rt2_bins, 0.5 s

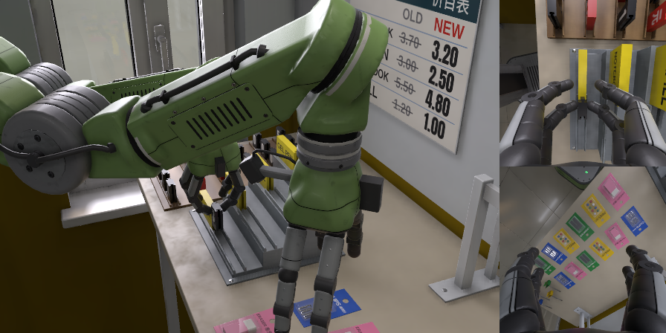R 337 -491 1051, 0 0 -100, 83 56 0, 126, tips 18 -74 147, 18 74 147, -18 74 147, -18 -74 147. L 435 -70 912, 8 25 -97, 97 -23 2, 31, tips 19 25 148, 18 -22 147, -18 -14 146, -18 15 145. Base. Camera 30 -833 1429, 48 75 -46, 84 -55 -2

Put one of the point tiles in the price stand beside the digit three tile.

0 128 128 128 128 128 128 0 128 128 128 128 128 128 128 128 128 128 128 128 131 182 160 130 129 128 195 128 126 127 128 128 128 128 123 129 128 132 129 128 128 128
